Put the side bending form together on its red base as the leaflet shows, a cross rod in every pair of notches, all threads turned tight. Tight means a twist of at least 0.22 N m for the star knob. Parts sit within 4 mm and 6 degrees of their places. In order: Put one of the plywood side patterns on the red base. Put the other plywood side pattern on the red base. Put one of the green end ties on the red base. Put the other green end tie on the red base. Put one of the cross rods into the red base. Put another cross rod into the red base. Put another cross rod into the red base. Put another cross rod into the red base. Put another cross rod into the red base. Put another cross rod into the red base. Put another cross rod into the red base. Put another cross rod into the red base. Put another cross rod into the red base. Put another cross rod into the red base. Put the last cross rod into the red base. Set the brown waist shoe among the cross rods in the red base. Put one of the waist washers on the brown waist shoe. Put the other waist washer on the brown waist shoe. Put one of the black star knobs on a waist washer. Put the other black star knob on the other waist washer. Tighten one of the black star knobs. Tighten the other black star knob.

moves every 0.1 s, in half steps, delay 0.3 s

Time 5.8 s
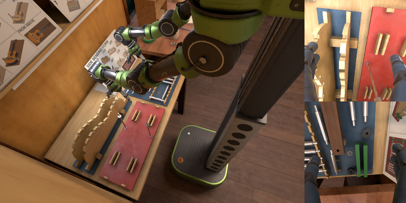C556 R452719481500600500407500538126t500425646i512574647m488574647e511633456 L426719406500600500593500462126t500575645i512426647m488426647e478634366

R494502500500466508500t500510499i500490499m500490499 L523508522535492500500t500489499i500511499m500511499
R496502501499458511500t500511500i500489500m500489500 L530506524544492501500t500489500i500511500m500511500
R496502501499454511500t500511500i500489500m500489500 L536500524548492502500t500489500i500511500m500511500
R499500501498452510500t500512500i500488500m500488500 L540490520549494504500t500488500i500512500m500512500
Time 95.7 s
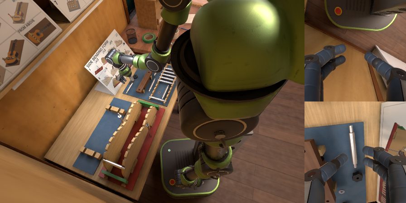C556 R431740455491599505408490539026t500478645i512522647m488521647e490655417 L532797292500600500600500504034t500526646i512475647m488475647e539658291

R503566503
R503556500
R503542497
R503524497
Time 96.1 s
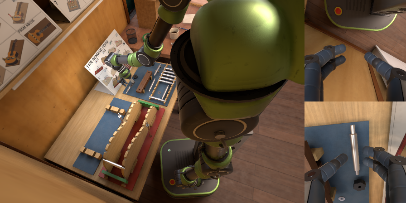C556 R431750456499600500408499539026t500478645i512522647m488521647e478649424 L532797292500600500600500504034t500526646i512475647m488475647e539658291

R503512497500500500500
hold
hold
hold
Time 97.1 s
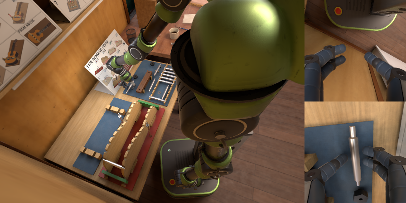C556 R431755456500600500408500539025t500478645i512520646m488520647e472645428 L532797292500600500600500504034t500526646i512475647m488475647e539658291

R503486500t500524487
R502470496500502500500t500522489
R503454476504508504500
R501440453507514510500
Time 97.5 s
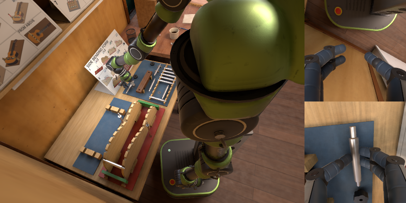C556 R431756456500600500408500539009t500487642i512514645m488514645e473645428 L532797292500600500600500504034t500526646i512475647m488475647e539658291

R504434429510520520500
R504432412510526529500
R507428394508530533500
R506422381505534533500
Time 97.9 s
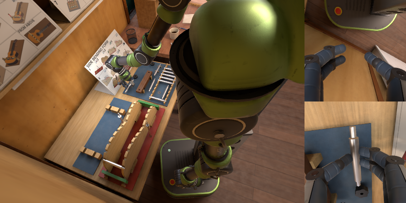C556 R431750453498600501409498542009t500487642i512514645m488514645e481651422 L532796292500600500600500504034t500526646i512475647m488475647e539658291

R505418374500536530500
R503416373493538525500
R502416371488538519500
R499416371484538512500
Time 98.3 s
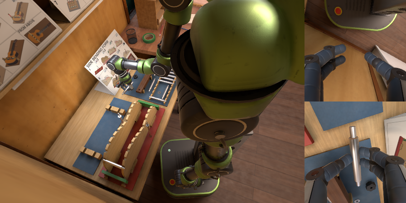C556 R431738436482598509420480557009t500487643i512514645m488514645e506659406 L532797292500600500600500504034t500526646i512475647m488475647e539658291

R499418371481538506500
R498418370479538500500
R498416370478540493500
R498416370478540488500
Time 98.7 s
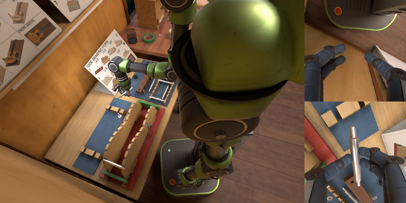C556 R431725416474596509436476573009t500487643i512514645m488514645e518660401 L532797292500600500600500504034t500526646i512475647m488475647e539658291

R498418370480540481500
R497422371481540476500
R496438379487536471500
R496454388492534470500
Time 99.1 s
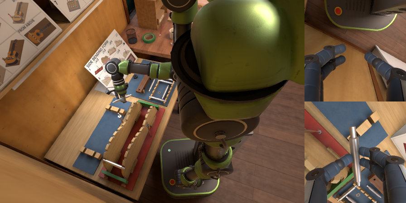C556 R430712396478598504453486587009t500487643i512514645m488513645e519660401 L532797292500600500600500504034t500526646i512475647m488475647e539658291

R496472385494534476500
R496484377497538481500
R498494364498542489500
R499498356497546494500
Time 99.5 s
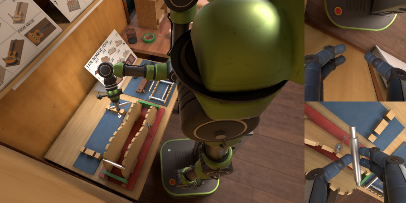C556 R430703378493600501470497595009t500487643i512514645m488513645e512660401 L532797292500600500600500504034t500526646i512475647m488475647e539658291

R500502349497548500500
R500504349497548500500
R501504346497548503500
R499504347497548503500
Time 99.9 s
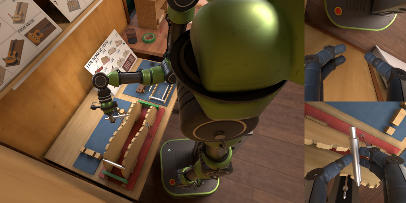C556 R429702357501600502492498600009t500487643i512514645m488513645e508660399 L532797292500600500600500504034t500526646i512475647m488475647e539658291

R499508350497548503500
R500514360497544503500
R500520392497534503500
R499524428499522501500
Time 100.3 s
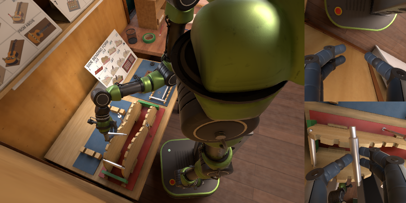C556 R429703333501600502518498598009t500487643i512514645m488513645e504659393 L532797292500600500600500504034t500526646i512475647m488475647e539658291

R500520462499512501500
Rt500521490m500480491
hold
hold
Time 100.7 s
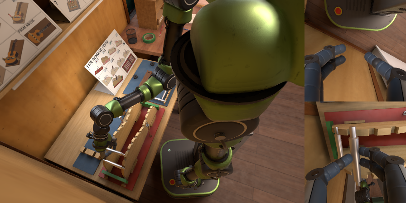C556 R429705317501600501535499594009t500487643i512513645m488513645e500658388 L532797291500600500600500504034t500526646i512475647m488475647e539658291

hold
hold
hold
R503500503
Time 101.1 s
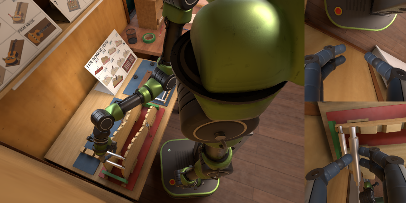C556 R429707315500600501537499593009t500487643i512513645m488513645e500658387 L532797292500600500600500504034t500526646i512475647m488475647e539658291

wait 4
R504506504
R507514507497500500500
R507524507
R504530507
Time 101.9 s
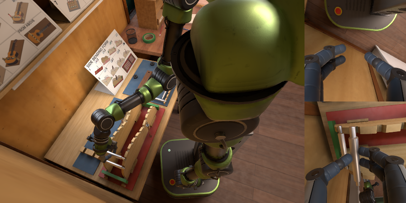C556 R429707315500600501537499593009t500487643i512513645m488513645e500658388 L532797292500600500600500504034t500526646i512475647m488475647e539658291

R503530503
R503528503t500517493i500485494m500485494
R501518501t500506498i500495498m500495498
Rt500499500i500501500m500501500
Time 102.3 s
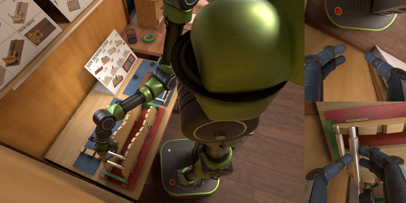C556 R429711316500600500537500593009t500487643i512513645m488513645e501658389 L532797292500600500600500504034t500526646i512475647m488475647e539658291

Rt500498500i500502500m500502500
Rt500498500i500503500m500503500
hold
hold
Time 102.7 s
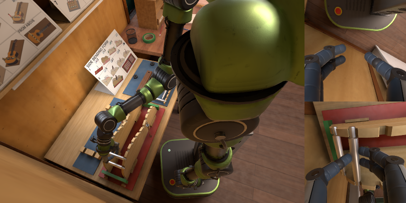C556 R429714316500600500537500593012t500485644i512514645m488514645e501658389 L532797292500600500600500504034t500526646i512475647m488475647e539658291

hold
hold
hold
hold
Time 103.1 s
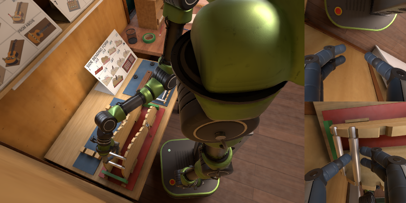C556 R429714316500600499537500593016t500483644i512517645m488517645e501658389 L532797292500600500600500504034t500526646i512475647m488475647e539658291

hold
hold
R501494501
R501480501
R504464504t500497501i500503501m500503501
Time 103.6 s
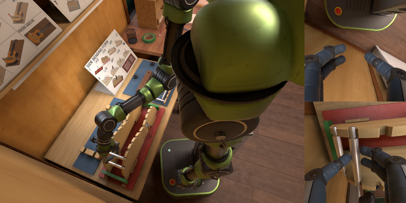C556 R429714316500600499537500593016t500483644i512517645m488517645e501658389 L532797292500600500600500504034t500526646i512475647m488475647e539658291

R513452523503500500500t500500501i500500501m500500501
R526452549504500499500t500496501i500503501m500503501
R540464583507500496500t500501500i500499500m500499500
R554480610510500496500t500499501i500500501m500500501
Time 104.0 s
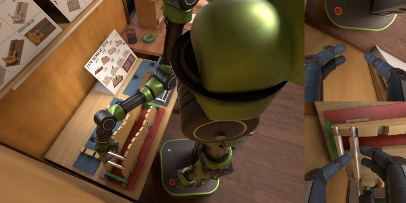C556 R430710317500600500537500593019t500482644i512518646m488518646e502658389 L532797292500600500600500504034t500526646i512475647m488475647e539658291

R562490628512502495500
R566496635512502495500t500499501
R566498635512500495500
R566500635513500494500
